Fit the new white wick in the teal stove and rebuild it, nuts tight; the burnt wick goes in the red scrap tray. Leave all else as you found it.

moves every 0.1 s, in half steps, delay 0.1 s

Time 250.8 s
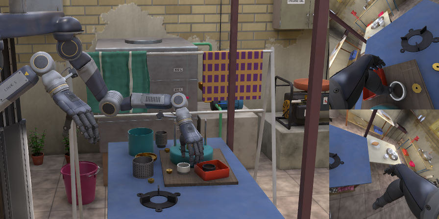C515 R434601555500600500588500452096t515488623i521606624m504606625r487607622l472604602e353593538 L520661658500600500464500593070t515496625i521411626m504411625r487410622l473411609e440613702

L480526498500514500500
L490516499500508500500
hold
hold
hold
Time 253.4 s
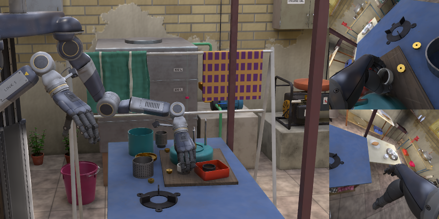C515 R434601555500600500588500452096t515488623i521606624m504606625r487607622l472604602e353593538 L516673668505600501480500598053t515488625i521419626m504419625r488419622l473417611e436615705

Lt500496500i500505500m500505500r500505500
Lt500496500i500505500m500502500r500505500l500503499
Lt500501500i500506500m500500499r500505500l500505500
Lt500495499i500504499m500502499r500505500l500509500
Lt501481497i499509498m500506499l500508500
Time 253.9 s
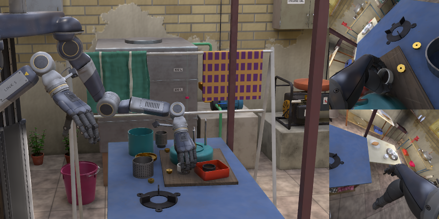C515 R434601555500600500588500452096t515488623i521606624m504606625r487607622l472604602e353593538 L516673668505600501480500598049t515487625i521425626m504422625r488426622l472419609e436615705

Lt502467492i499514496m500509498l500506500
Lt503465491i499517496m500510498
Lt502466490i499519495m500512497r500505499l500503500
Lt502467491i499520496m501513497
hold
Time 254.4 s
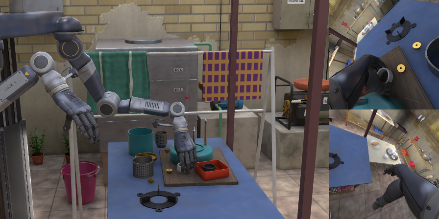C515 R434601555500600500588500452096t515488623i521606624m504606625r487607622l472604602e353593538 L516673668505600501480500598044t516483624i521425625m503422625r487429622l472428609e436615705

Lr501505499
L498492501
L498482501
L498474501
L498474501
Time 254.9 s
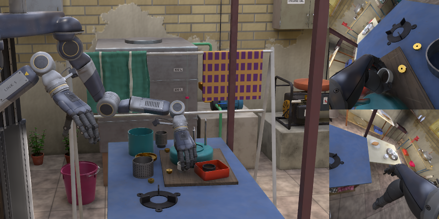C515 R434601555500600500588500452096t515488623i521606624m504606625r487607622l472604602e353593538 L516671668505600501480500598044t516484624i521425626m504423625r488430622l472429609e436615705

L498480501
Lt500466490
hold
hold
L497476499
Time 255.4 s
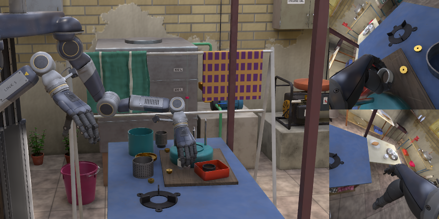C515 R434601555500600500588500452096t515488623i521606624m504606625r487607622l472604602e353593538 L516668668505600501480500598044t516484624i521425626m504423625r488430622l472429609e436615705

L497450499
L498426501e509492514
L498408501e515486516
L498400501
L499400503
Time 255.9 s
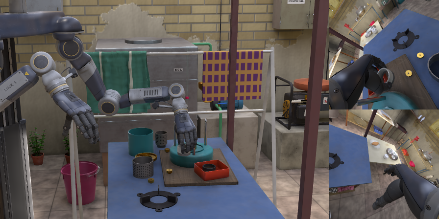C515 R434601555500600500588500452096t515488623i521606624m504606625r487607622l472604602e353593538 L516650668505600501480500598044t516484624i521425626m504423625r488430622l472429609e438613707

L500402507500498500500
L502404515500494500500
L510420534500488500500
L516442556500480500500
L522470576500474500500
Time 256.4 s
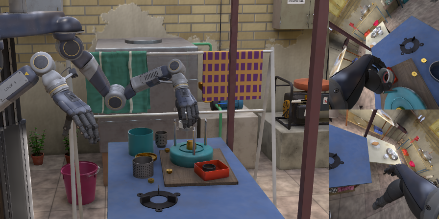C515 R434601555500600500588500452096t515488623i521606624m504606625r487607622l472604602e353593538 L518625674505600502473500596044t516484624i521425626m504423625r488430622l472429609e444608710

L526494590500468500500
L528512593500468500500
L527524587500470500500
L521544567500476500500
L513564546500482500500t499466491
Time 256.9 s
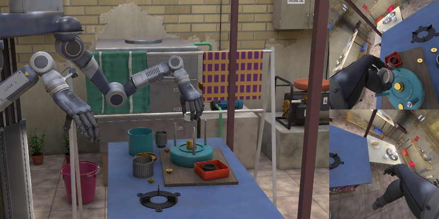C515 R434601555500600500588500452096t515488623i521606624m504606625r487607622l472604602e353593538 L525627697504600503447500585044t516484624i521425626m504423625r488430622l472429609e443607716

L505578523502490499500e477516501
L500582507
L497568499
L496546498
L497520499
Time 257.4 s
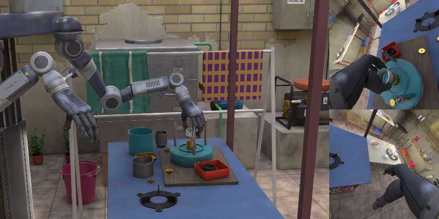C515 R434601555500600500588500452096t515488623i521606624m504606625r487607622l472604602e353593538 L527647702504600503442500581045t514484625i521426626m504423625r488429622l472429609e438611715

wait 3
Lt502465490i499518496
hold
hold
L497502499
L497506499
L497514499
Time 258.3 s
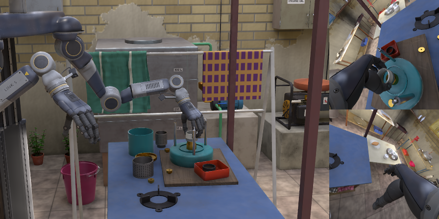C515 R434601555500600500588500452096t515488623i521606624m504606625r487607622l472604602e353593538 L527649702504600503442500581045t514484624i521426626m504423625r488429622l472429609e437611715

L497520499
L497524499
L498524501
L498522501
L497522499
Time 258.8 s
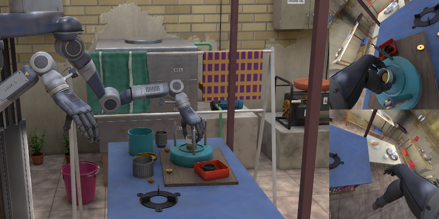C515 R434601555500600500588500452096t515488623i521606624m504606625r487607622l472604602e353593538 L526655702504600503442500581045t514484624i521426626m504423625r488429622l472429609e437612714

L497524499
L497526499
L498524501
L498524501
L497524499
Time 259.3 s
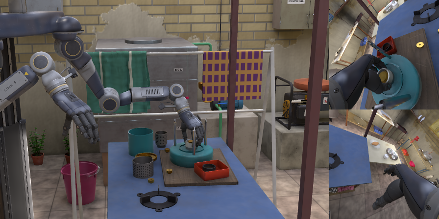C515 R434601555500600500588500452096t515488623i521606624m504606625r487607622l472604602e353593538 L526659702505600504442500581045t514484624i521426626m504423625r488430622l472429609e436612713

L497530499
Lt503465490m500511498
L497526502
L497514502
L497500502
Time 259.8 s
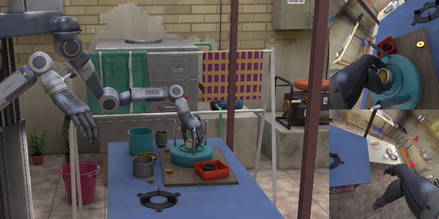C515 R433601554500600500588500452096t515488623i521606624m504606625r487607622l472604602e353593538 L527660701506600504442500581044t515485624i521427625m503424625r488430621l472429609e437612713

L497500502
hold
L496500500
hold
Lt502473494i499514497m501508498r500503499
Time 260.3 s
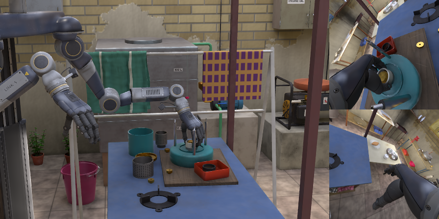C515 R434601555500600500588500452096t515488623i521606624m504606625r487607622l472604602e353593538 L527659702505600503442500582044t515485624i521426626m503423625r487430622l472429609e436612713

Lt500491499i500505499m500503499r500501500
Lt500501500i500499500m500499500r500499500l500499500
Lt500502500i500498500m500498500r500498500l500497500
Lt500503500i500497500m500497500r500496500l500496500
Lt500503500i500496500m500496500r500496500l500495500
Lt500510500i500488500m500489500r500485500l500484500
Li500488500m501490500r500485500l501486500
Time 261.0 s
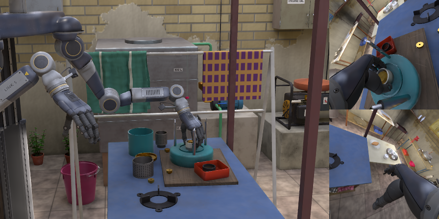C515 R434601555500600500588500452096t515488623i521606624m504606625r487607622l472604602e353593538 L526660701504600503442500581052t515488624i521423626m503420625r487426622l472425609e436612713

Lt500506500m501494500r500487500
Ll500496499
L498494501
L498472501t500499500
L498446501
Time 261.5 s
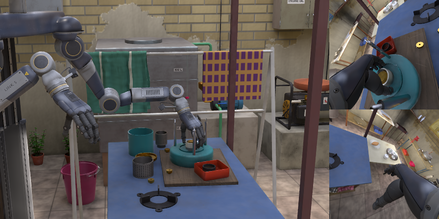C515 R434601555500600500588500452096t515488623i521606624m504606625r487607622l472604602e353593538 L526659702504600503442500581071t515497624i521411626m504411625r487410622l472409609e436612713

L498420501
L497402499
L497394499
L491398501
L474420500498502501500e506488517
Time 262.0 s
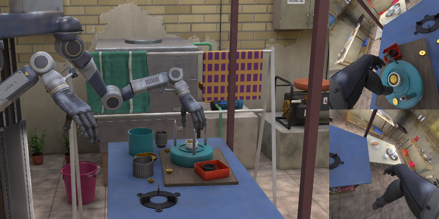C515 R434601555500600500588500452096t515488623i521606624m504606625r487607622l472604602e353593538 L526637702505600504442500581070t515496624i521411626m504411625r487410622l472408608e439609716

L455452500t500504500i500495500m500495500r500496500l500496498
L437500502498502501500t500513500i500487500m500487500r500489500l500492496
L425540500498502504500t500519497i500480496m500479498r500480497l500485492
L419564499498504504500t500516495i500485495m500483497r500483497l500485492
L420572501l500490494
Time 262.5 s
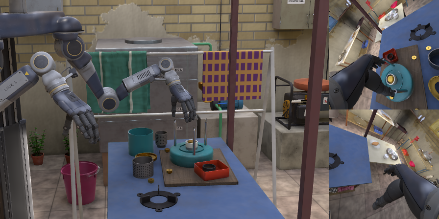C515 R434601555500600500588500452096t515488623i521606624m504606625r487607622l472604602e353593538 L513630702503600502443500582096t515508624i521397625m504398625r487398622l473403606e432614716

L420574501499504503500t500504498i500494497
L420572501499504503500t502502499l499496497
L421572502499504503500l499496498
L423572501
L425570500499502503500l499496497
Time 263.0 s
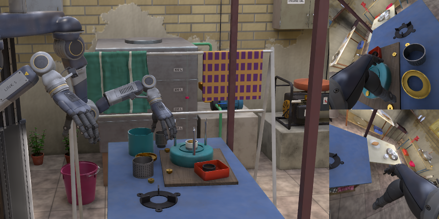C515 R434601555500600500588500452096t515488623i521606624m504606625r487607622l472604602e353593538 L491651702502600501446500584096t516517620i521392623m504388622r487388619l473394601e411623704

L430566502498504504500l499498499
L452556502t498500500
L477542501
L492524503
hold
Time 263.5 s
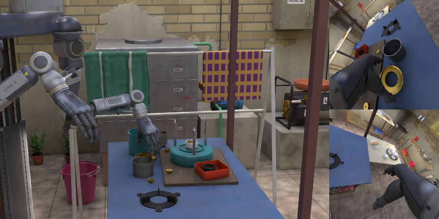C515 R434601555500600500588500452096t515488623i521606624m504606625r487607622l472604602e353593538 L477667701500600500448500585096t515517620i521392623m504388622r487388619l471390599e399625693

hold
hold
hold
L498514501
L498530504t500498502i500500499m500503502r501502501l500503502
L498534504t500496501i500502500m500501500
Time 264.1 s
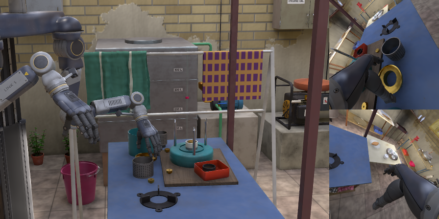C515 R434601555500600500588500452096t515488623i521606624m504606625r487607622l472604602e353593538 L476669702500600500448500585096t515517620i521392623m504388622r487388619l471391599e399625692

L497528502t500498501i500499499m500502501
L498516501i500494497
Li500493497
L498500501i500493497
Lt500496502i500505501m500504501r500504502l501504502
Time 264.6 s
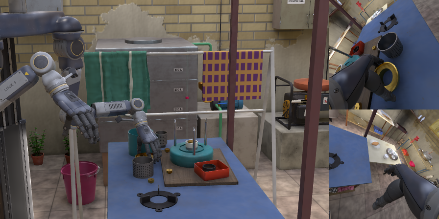C515 R434601555500600500588500452096t515488623i521606624m504606625r487607622l472604602e353593538 L476675702500600500448500585096t515515622i521394624m504391624r488390620l471393601e398625692

Lt500495502i500506501m500505501r500505501
Lt500495502i500505501r500505501l500503502
Lt500499500i500497499m500504501r500506500
Lm500506501r500506500
Lr500505500l500501501
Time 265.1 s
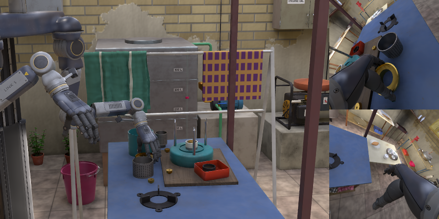C515 R434601555500600500588500452096t515488623i521606624m504606625r487607622l472604602e353593538 L476675702500600500448500585096t515515622i521400626m504397625r488398621l472397603e398625692

Lm500505500r499506500
Lm500504500r499506500l500503502
Lm500504500r500506500l500504502
Lt500492503i500499500m500500499r500499500l500504502
Lt500487504i500502500m500501500
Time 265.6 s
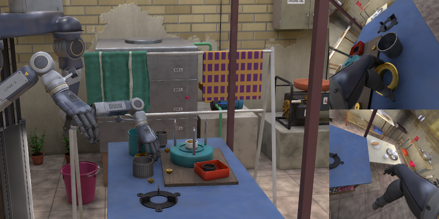C515 R434601555500600500588500452096t515488623i521606624m504606625r487607622l472604602e353593538 L476675702500600500448500585096t515515622i521399626m504403625r487407621l472401605e398625692

Lt500482505i500505501m500503500
Lt500484504i500507502m500507501
Lt500485503i500508502m500509500r500502500l500501501
hold
hold
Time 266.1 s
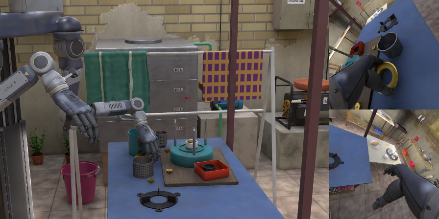C515 R434601555500600500588500452096t515488623i521606624m504606625r487607622l472604602e353593538 L476675702500600500448500585094t515509624i521399626m504401625r487404621l472404606e398625692

L498488501
L498476501
L498474501
L498476501
hold
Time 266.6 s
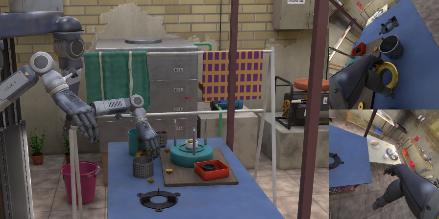C515 R434601555500600500588500452096t515488623i521606624m504606625r487607622l472604602e353593538 L476671702500600500448500585094t515509624i521400626m504401625r487405621l472406607e398625692

L498494501
hold
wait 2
Lt499486503m501509501
hold
L501500502
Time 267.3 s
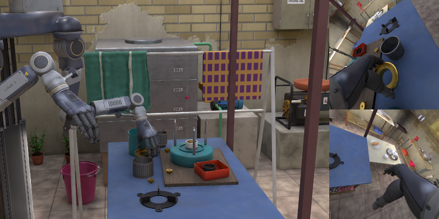C515 R434601555500600500588500452096t515488623i521606624m504606625r487607622l472604602e353593538 L476670702500600500448500585094t515510624i521400626m504401625r487405621l472406607e399625692

hold
L498500501
hold
hold
L498474501
L498446501
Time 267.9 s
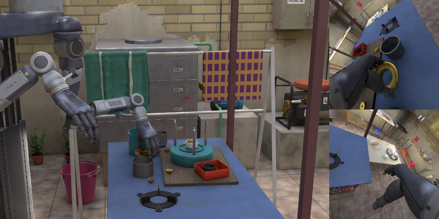C515 R434601555500600500588500452096t515488623i521606624m504606625r487607622l472604602e353593538 L476670702500600500448500585094t515510624i521400626m504401626r487405621l472405607e399625692

L498422501
L498404501
L504396500
L513398499
L533406500e553490561
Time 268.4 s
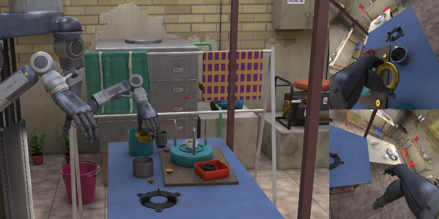C515 R434601555500600500588500452096t515488623i521606624m504606625r487607622l472604602e353593538 L477645702500600500448500585094t515510624i521400626m504401626r487405621l472405607e403625696

L553414502500498500500
L572432502500496500500
L587446499500496500500
L593456498502496499500
L594460500502496499500
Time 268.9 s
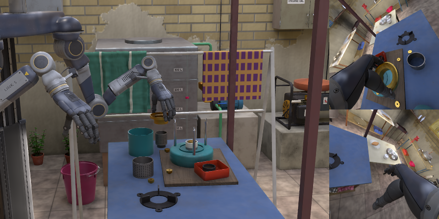C515 R434601555500600500588500452096t515488623i521606624m504606625r487607622l472604602e353593538 L496626702500600501446499584094t515510624i521400626m504401626r487405621l472405607e422619713

L594464500502496499500
L594470500502496499500
L585490500501496497500
L571518500501496497500
L548554501
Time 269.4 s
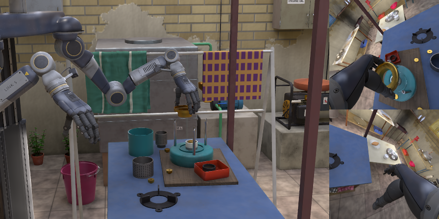C515 R434601555500600500588500452096t515488623i521606624m504606625r487607622l472604602e353593538 L522620702499600502443498582094t514510624i521400626m504401626r487405621l472405607e442606719

L524582501
L508598502t500486503i499506501r501501501
L498596501
L496574500
L496550500e488508500
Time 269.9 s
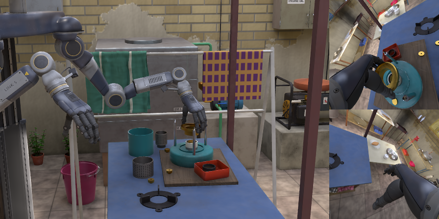C515 R434601555500600500588500452096t515488623i521606624m504606625r487607622l472604602e353593538 L527643702499600502442498582094t515510624i521401626m504402626r488405622l472405607e442608716

L498524501
hold
L497498499
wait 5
L497496499
hold
hold
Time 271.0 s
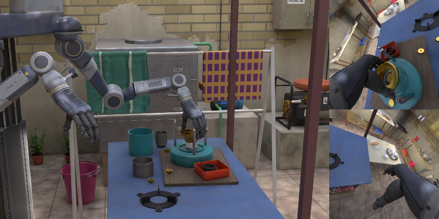C515 R434601555500600500588500452096t515488623i521606624m504606625r487607622l472604602e353593538 L527648702500600502442498582094t515510624i521401626m504402626r488405622l472405607e440609716

hold
L496500498504500495500
L496504498507500493500
L496516498504500495500
L498524501
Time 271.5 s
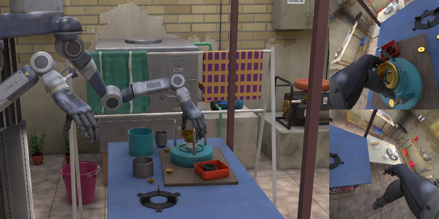C515 R434601555500600500588500452096t515488623i521606624m504606625r487607622l472604602e353593538 L527648702503600506442497582094t515510624i521401626m504402626r488405622l472405607e439610715

L497528499
L498528501
L498528501
L497522499
L496512500
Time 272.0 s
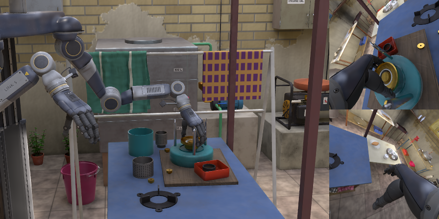C515 R434601555500600500588500452096t515488623i521606624m504606625r487607622l472604602e353593538 L527657702503600505442498582094t515510624i521401626m504402626r488405622l472405607e437611714

hold
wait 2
Lt500493502i500503501m500504500l500499500
Lt500501500i500501500m500501500r500501500l500499500
Lt500501499i500499500m500498500r500498500
Lt500502498i500497499m500497500r500497500l500498499
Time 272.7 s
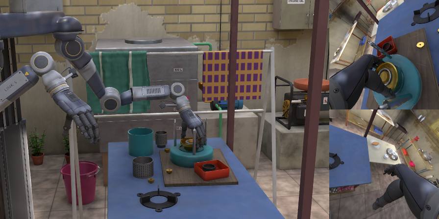C515 R434601555500600500588500452096t515488623i521606624m504606625r487607622l472604602e353593538 L527658702503600505442498581095t515511623i521400626m504401626r488405622l472405607e437612714

L497498499t500505498i500496499m500496500r500495500l500496498
Lt500507496i500491496m500489497r500490499l500492496
Lt500505498r500487497l500489494
Lt500501499i500494497r500489497
Ll500494496
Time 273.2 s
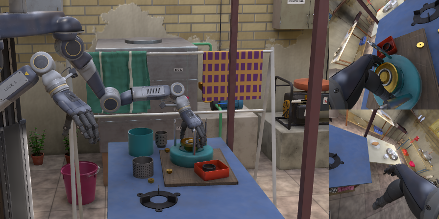C515 R434601555500600500588500452096t515488623i521606624m504606625r487607622l472604602e353593538 L527658702503600505442498582096t515518620i521392623m504391623r488394621l473400604e437612714

Ll500496497
L498486501l499496497
L498462501
L498440504
L494430509500498500500
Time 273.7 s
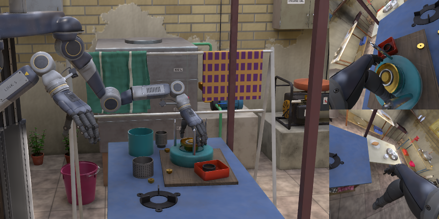C515 R434601555500600500588500452096t515488623i521606624m504606625r487607622l472604602e353593538 L527654702503600505442498581096t515517620i521390621m504389623r488388619l473396602e437611714

L483444522t500493504i500507504m500508503r500509502l499508504
L471472544498496501500t500490504i500511504m500512503r500512502l500510505
L461498565497494502500t500489504i500513503m500511502l500505503
L451512580497492502500t500491501i500512501m500511500r500507501l500501501
L447518588498492501500t500494501i500507499m500505500r500506501
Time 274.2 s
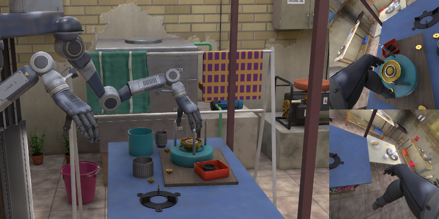C515 R434601555500600500588500452096t515488623i521606624m504606625r487607622l472604602e353593538 L521644711503600505439498580093t515508624i521401626m504399625r488399621l473407608e435612717

L447520588498492501500t500495500i500502499m500505500r500506500
L447520588498492501500t500499500m500501500
L447522588497492502500t500494501i500502501m500502500
L447520588497490502500t500498500i500501500
L445520589499490503500t500496500i500503500e478496528
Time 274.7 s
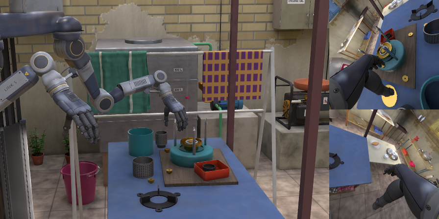C515 R434601555500600500588500452096t515488623i521606624m504606625r487607622l472604602e353593538 L507649735502600502433500574079t515501625i521407625m504406625r488407621l473405607e426614721

L447520585499492503500t500492500i500505500m500502500
L455518578498494501500t500501500i500499500m500501500
L465520557498494501500
L480524532
L491522513
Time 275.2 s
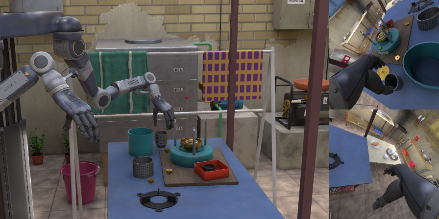C515 R434601555500600500588500452096t515488623i521606624m504606625r487607622l472604602e353593538 L494655756500600500428500569074t515498625i521409626m504408625r488407621l473405607e422612728

L497510502i500499500
hold
hold
hold
hold
L497518499
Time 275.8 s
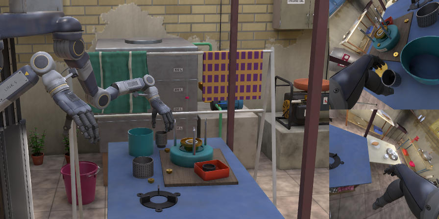C515 R434601555500600500588500452096t515488623i521606624m504606625r487607622l472604602e353593538 L493658758500600500428500569076t515499625i521407626m504408625r488407621l473405607e421612728

L497538499t500498500i500503500m500503500r500504500l500503501
L499542498
L499534498t500497500i500503500
L497518499t500501500i501500500
Lt500496500i500502500m500502500
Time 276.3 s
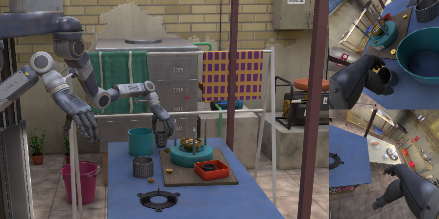C515 R434601555500600500588500452096t515488623i521606624m504606625r487607622l472604602e353593538 L493667758500600500428500569072t515497625i521410625m504410625r488410621l473408608e422613727

L498498501t500499500i500501500m499500500
Lm500501500r500505500l500505501
Lt500495500i500504500m500503500r500507500l500507501
Lt500498500m500505500r500505500l500508501
Lt500498499i500504500m500505500r500505500l500506500
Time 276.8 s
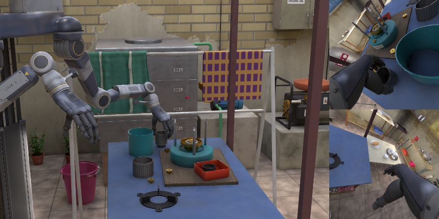C515 R434601555500600500588500452096t515488623i521606624m504606625r487607622l472604602e353593538 L493668758500600500428500569065t515493625i521413625m504413625r488416621l473414609e422613727

Lt500498499i500505500m500505500r500505500l500505500
Lt500497500i500505500m500505500r500505500l500505500
Lt500495500i500505500m500505500r500505500l500505500
Lt500494500i500505500m500505500r500505500l500505500
Lt499500500i500505500m500500499r500505500l500505500
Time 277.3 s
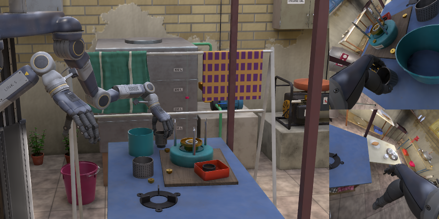C515 R434601555500600500588500452096t515488623i521606624m504606625r487607622l472604602e353593538 L493668758500600500428500569055t515490624i521420626m504420625r488423621l473423609e422613727

Lt500499500i500501500m500501500r500502500l499500500
Lt500494500i500502500m500502500l500499500
Lt501488500i500503500m500503500
Lt501486499i500505499m500504499
Li500506499
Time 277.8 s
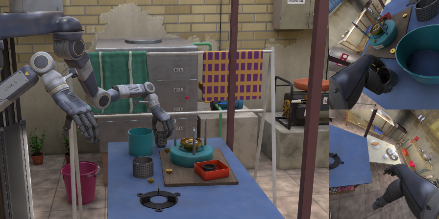C515 R434601555500600500588500452096t515488623i521606624m504606625r487607622l472604602e353593538 L493668758500600500428500569053t515489625i521421626m504420626r488426621l473424609e422613727

Lt500487499i500507499m500506499r500502500l500501500
Lt500488499
hold
Li499508499
L497488499
L497476499
L497472499
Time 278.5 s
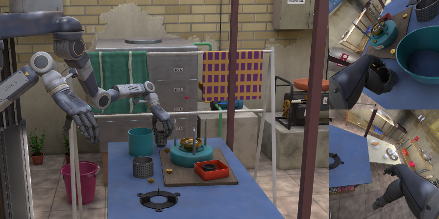C515 R434601555500600500588500452096t515488623i521606624m504606625r487607622l472604602e353593538 L493666758500600500428500569053t515488625i521421625m504420625r488427621l472425609e422613727

L497476499
L498486501
L498494501
hold
L497498499
L497494499
